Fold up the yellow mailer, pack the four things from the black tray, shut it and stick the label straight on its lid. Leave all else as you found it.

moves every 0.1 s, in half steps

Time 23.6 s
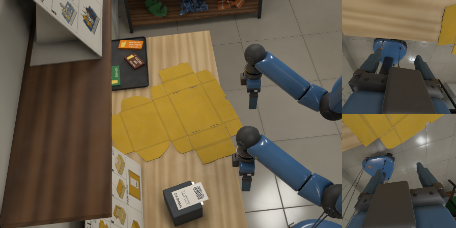C551 R550854547500600500503500600094e613818503 L536860462500600500503500600094e596811410

R500500500500500500461 L500500500500500500461
R483504469500500503500 L484496468501504501500
R455512423500498506500 L461490420504510501500
R436516393499498504500 L446488389504512501500
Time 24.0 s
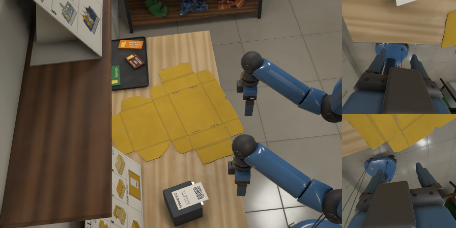C551 R545856539498600500502500600090e613818501 L532859454499600501506499600070e596812406

R431518385496498499500 L442488379504512501500
R431518385494498497500 L440488381504514501500
R431520388494498500500 L440488383504514501500
R432520389494498503500 L442486385504512501500
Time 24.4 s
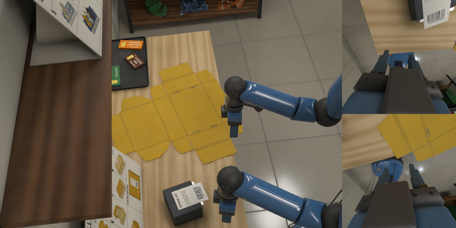C551 R530860514499600498501502600055e606817497 L519857427499600506517494598055e593813396

R433518391 L443486386503512503500
R433516388497498503500 L461492417501510501500
R432516386494496503500 L483496463
R432518386 L497498492
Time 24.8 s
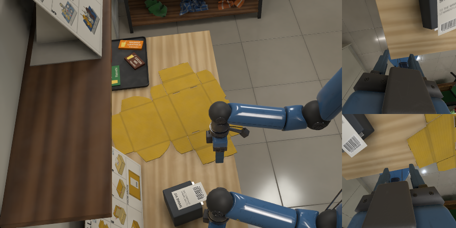C551 R513865486498600495498505600055e596814491 L510855410499600508523492597055e588811391

R432518389497498503500
R451512421497498503500
R478504465
hold
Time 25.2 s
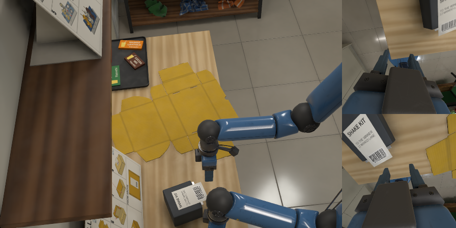C551 R505867472497600494497506600055e586809485 L510855410499600508523493597055e588811391

R501498501
hold
hold
hold
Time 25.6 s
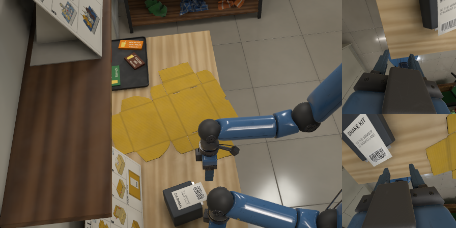C551 R505867472497600493497506600055e586809486 L510854410499600508523493597055e588811391

B501497501
B501491502
B502485504
B503480505
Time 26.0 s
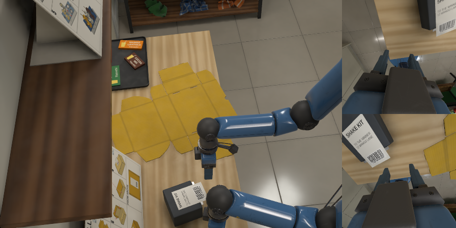C551 R504867474497600494497506600055e585809489 L510855412499600508522493597055e588811394

B504474506
B504468507
B505463509
B506459510
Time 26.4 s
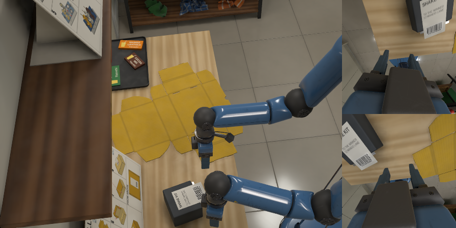C551 R502867485497600493494506600055e582809501 L509855423498600508520493598055e587811406

B507455511
B508451512
B508447514
B509443514
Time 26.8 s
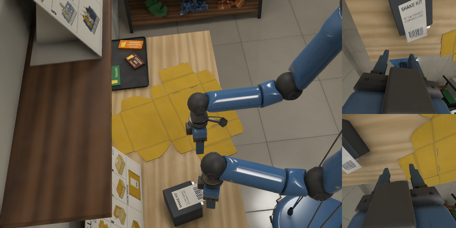C551 R496867503497600493490506599055e577809520 L506855442498600508516493598055e586811426

B509439515
B510437516
B510435516
B510434516
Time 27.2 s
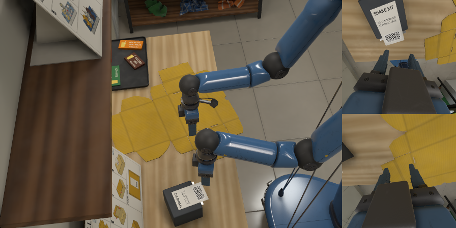C551 R489867525498600493485506599055e569809545 L502855464498600507511493599055e582811451

B510433517
B511432517
B511431517
B510432517
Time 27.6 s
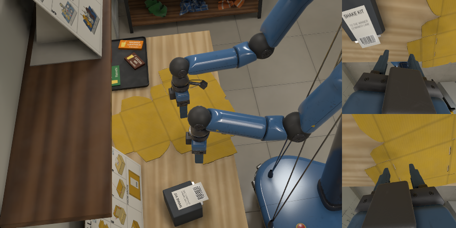C551 R481867547498600493480506598055e559809571 L497855487497600507506493600055e577811478

B510432516
B510433516
B510435516
B510438516
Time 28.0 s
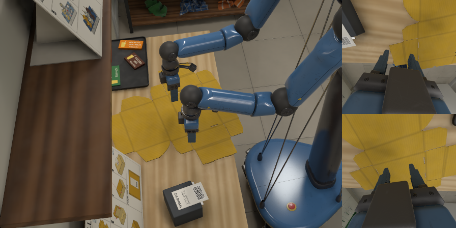C551 R471867569498600493475507597055e549809597 L490854509497600507501493600055e571811505

B509440515
B508443514
B508447513
B508451512
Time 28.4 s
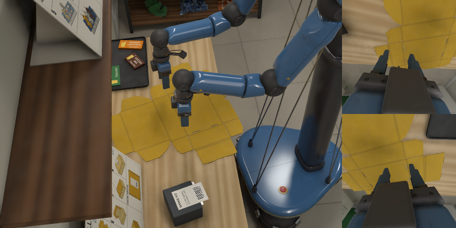C551 R462867586499600493471507595055e538809618 L484854527497600507496493600055e565811527

B507455511
B506459510
B505464509
B504469508
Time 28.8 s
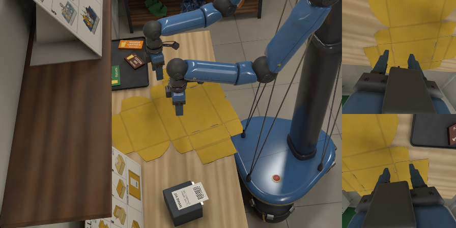C551 R455867598499600493468507595055e530809633 L479855540496600507493493600055e560811543

B504475506
B503480505
B502486503
B501492502
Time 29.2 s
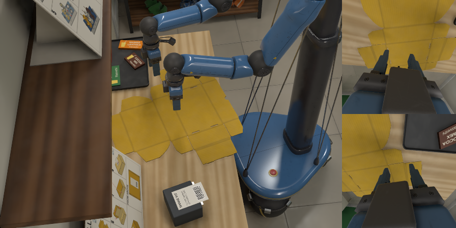C551 R452867603499600493467507594055e526809640 L476855546496600507492493599055e557811551

hold
hold
hold
hold
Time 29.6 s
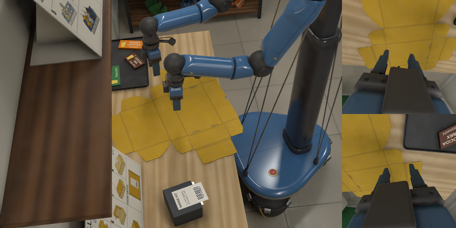C551 R452867603499600493467506594055e525809641 L477855545496600507492493599055e557811551

hold
hold
L511516460500490500500
L522532418500480500500
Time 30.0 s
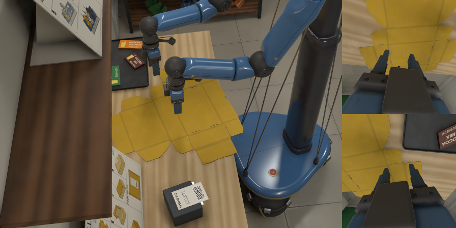C551 R452867603499600493467507594055e525809641 L478857540496600506487493599055e557812550

L526538402500476500500
L524536401499476501500
L524536403499476501500
L523532413500478500500
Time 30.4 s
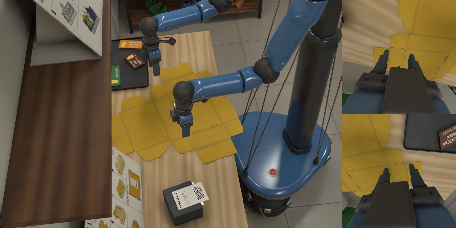C551 R452867603499600493467506594055e525809641 L483865520494600506471493595055e561813544

L513518449500488500500
hold
L500500500
hold
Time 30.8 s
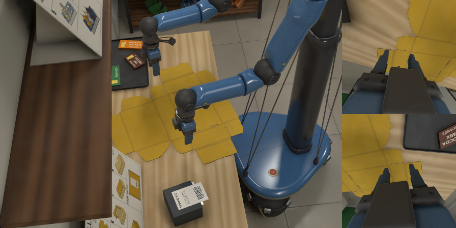C551 R452867603499600493467507594055e525809641 L484867513494600506466493594055e561812541

R500506500 L500506503
R499540499 L499540504
R496578499500498500500 L497578506
R493592499 L494590506
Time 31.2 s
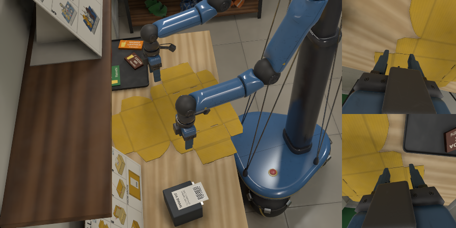C551 R452879603500600493466506594055e524808640 L484879514495600506466493594055e561812542

R493586499 L493584507
R497570500499500501500 L496570504
R500552497 L499552504
R506526489 L497526514
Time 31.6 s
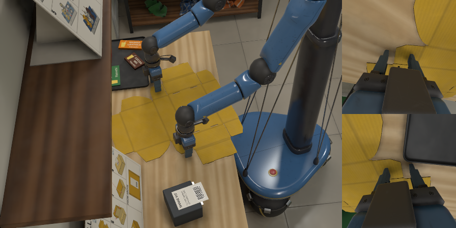C551 R451893602500600493466507594055e519805638 L483893516495600506466493594055e557811541

R510506476 L493506524
R514500472 L492500528
R512500473 L490500527
R505500483 L493500518
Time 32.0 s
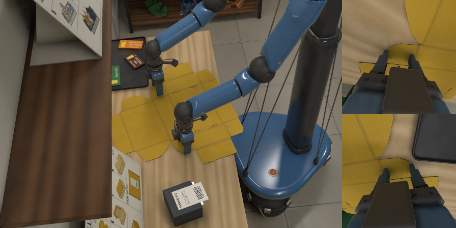C551 R453893598499600494466505594057e519804636 L482893520495600504465494594057e557811542

hold
hold
R505488486 L495486514
R505476483 L493476516504500501500
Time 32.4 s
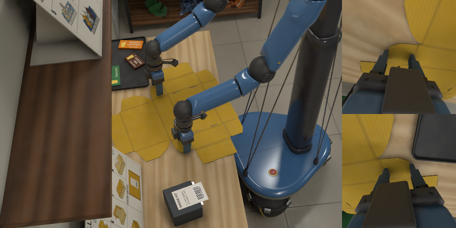C551 R453892598498600495466504594057e520805636 L482892520495600503465495594058e557811543

R507472482 L493472518
R510472479 L492474523
R510476476 L492478526
R507482479490500496500 L493482521509500503500
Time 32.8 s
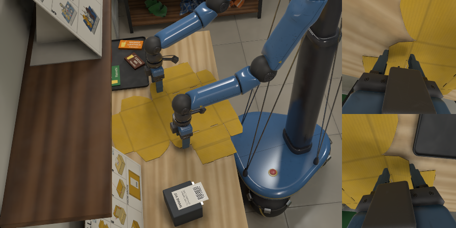C551 R454885596498600495466504594057e522806636 L481885522495600502465496594057e558811544

R497498506480500492500 L503500494518500507500
R488516533470500488500 L512518467531500511500
R488530530467500488500 L511530469534500511500
R494532509469500489500 L503530489530500512500
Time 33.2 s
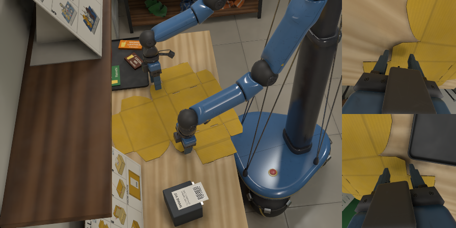C551 R452888600505597477466523591055e520806641 L482888518490597520467478592055e559811539

R504518490474500492500 L497516511526498511500
R510496479479500493500 L495496523520498508500
R511478477476500490500 L493478521523500508500
R507464484472500489500 L493464518528500511500
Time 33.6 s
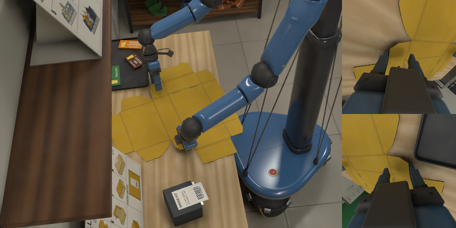C551 R453888596512589457469545584055e517805644 L481887521482590540469456584055e558810535

R507456482469500489500 L493458518533500512500
R508454480469500489500 L493454521531500511500
R514452466479500493500 L488450533520500508500
R519454452490500496500 L482454550510500504500
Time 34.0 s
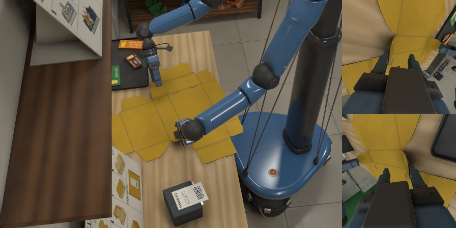C551 R456877590518579442472561574055e518806646 L479877527475580555472440575055e560810534

R525468437 L478468565
R527486429 L476486571
R526510430 L475510568
R523532439 L477534561
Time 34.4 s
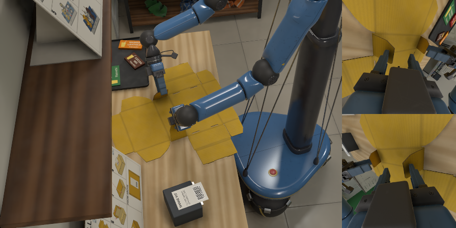C551 R461876577518579441472562574055e521806641 L474875541475579556472439574055e560811540

R514554460 L484556540
R507566482 L493564518
R501544493 L499542504
R500510500 L501510499
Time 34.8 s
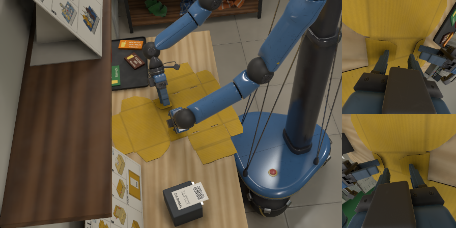C551 R463886571518579441473562574055e515801635 L472886547475579556472438574055e555809540

R499470507 L503470494
R497438514 L505438486
R495434534501500501500 L517436469497500500500
R494450561504500501500 L536450451496502499500
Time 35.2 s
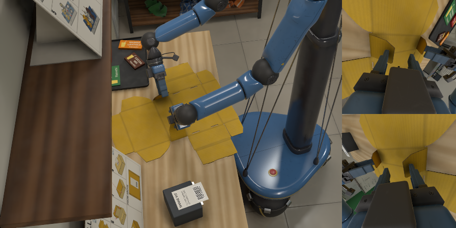C551 R462875577518579442472561575055e522807640 L474875542475580555472440575055e560812541

R521480585514500505500 L571480452486502495500
R559510597527500510500 L606510466474500489500
R585526596533500512500 L627526481467500488500
R596528593533500512500 L634530491464500488500
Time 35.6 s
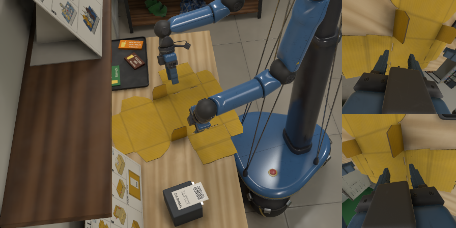C551 R475878597511590459468543585055e539816649 L498878535482591538469458585055e577818547

R599532591536500512500 L634532497466500486500
R599534588536500512500 L632534500466500486500
R596536585534500511500 L627538498466500486500
R590538582534500511500 L623538497469500486500
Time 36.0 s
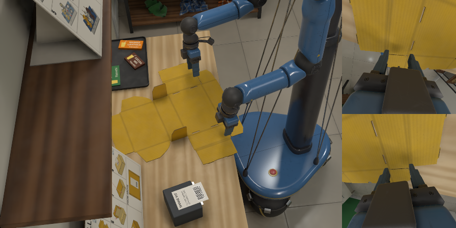C551 R497885616502599484466516593055e564821659 L527885534491599514466484593055e601820559

R566542561526500508500 L591542499477500489500
R531548528 L544548501489500494500
R513538498504500501500 L509538508496500499500
R508516480 L492516520
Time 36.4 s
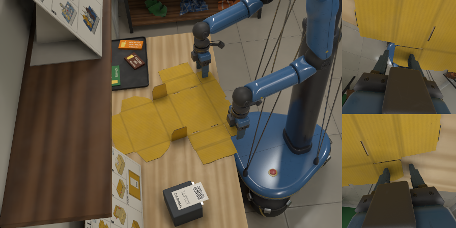C551 R504893621499600492466507594055e573820664 L536893535494600505465493593055e611819562

R508502472 L488504527
R509502467 L489500528
R508502477 L495498520
R507500484
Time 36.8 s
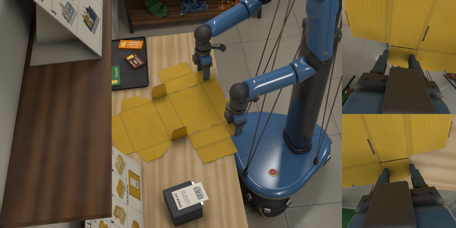C551 R505894617498600495465504594057e571820664 L534894539495600503465495594058e611819561

L496500510
L494500511
hold
R503492486 L493492513
R504480484 L495480514
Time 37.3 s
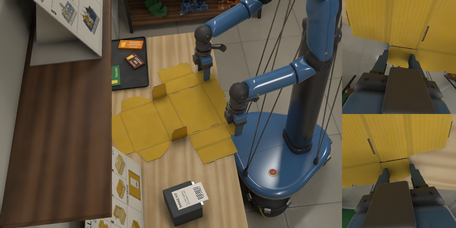C551 R505893617498600495465504594057e572820664 L534893539495600503465496594058e612819561

R504472482 L495474517
R507470479 L495474520
R507472476 L492474523
R508478474491500497500 L490478524
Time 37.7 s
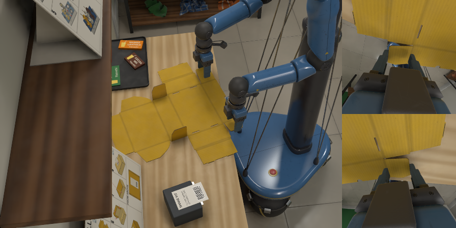C551 R506887616498600496465503594058e572820664 L533886541495600502465496594058e612819561

R500492494482500493500 L500492503517502505500
R488508524472500489500 L511512472530502509500
R485522533467502488500 L512526464533500512500
R493532516467502488500 L505532483530500512500
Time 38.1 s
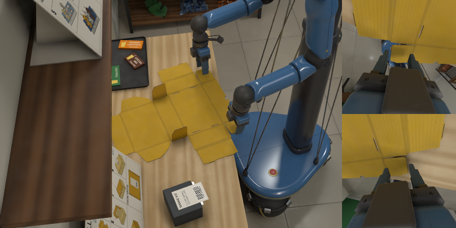C551 R504888619504598479466521592055e574820663 L535888537489598518466479592055e610819564

R503524497473500490500 L499524504527500510500
R508504480479500493500 L492504520521500507500
R510484476479500493500 L490482524521500510500
R507468482473500490500 L495468520526500511500
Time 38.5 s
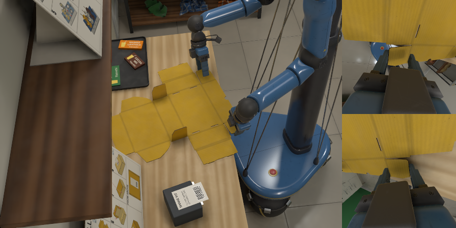C551 R505889616511592461468540586055e574820662 L533889540483592536468460586055e607820564

R507458484469500489500 L496458518531500511500
R505454483469500489500 L495454517531500511500
R509452470476500490500 L489454528523500508500
R516452455489500494500 L482454544513500504500
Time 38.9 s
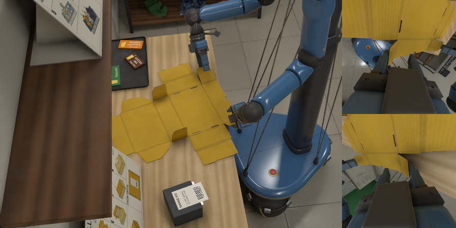C551 R507879612517580442472560575055e574820661 L532879545476580554472441576055e606820564

R525464440496500499500 L478464560
R527480432 L477480570
R527504432 L476502571501500501500
R525526435499500499500 L475524565
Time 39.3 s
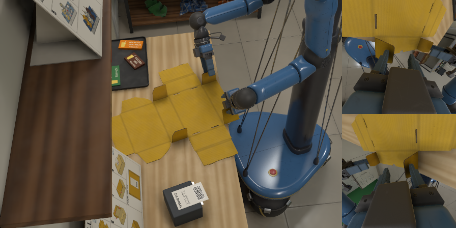C551 R512874599518579441472561574055e575820664 L527874557476579556472439574055e611819564

R516548452 L482550547
R507566476 L490568524
R503554491 L496554507
hold
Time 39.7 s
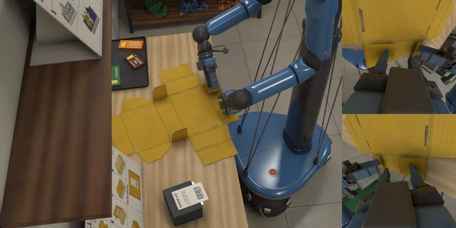C551 R515886590518579441473562574055e572820663 L524886566476579557473438574054e610819562

R499476507 L501478493
R495438514 L505440486
R486430531503500503500 L511432469497500503500
R479446550506502506500 L519450452493498504500
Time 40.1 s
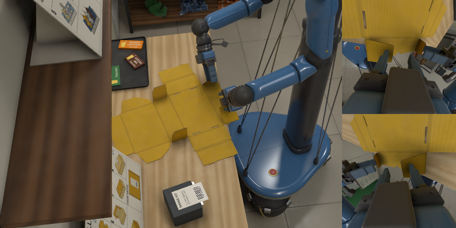C551 R514876594517579442472561574055e574820664 L525876562475579556473439575055e612819564

R472466548514506517500 L516478457482492513500
R468484536529510531500 L512506476465488525500
R461492523536512541500 L510518487457486530500
R454492513535512545500 L511518489454484533500
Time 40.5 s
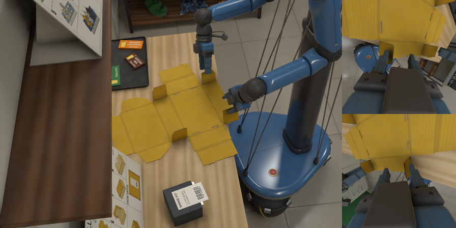C551 R506871602496590457467539586055e578819667 L528876556458584535475453585055e624815569

R438490498526510548500 L513518487454484533500
R421488481520510551500 L513516484454484533500
R425490477513508544500 L507510487462486527500
R445494480509504531500 L506506491473490522500
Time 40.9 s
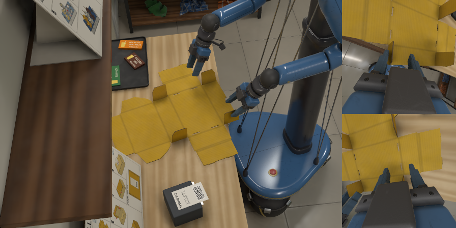C551 R491869600461588473465512593055e574820667 L530879553437578502473476593055e642808562

R455496484507502524500 L506506494479492516500
R459496485506502523500 L506506497480494514500
R463494486505502524500 L506504497480494514500
R477496492 L506504494480494514500
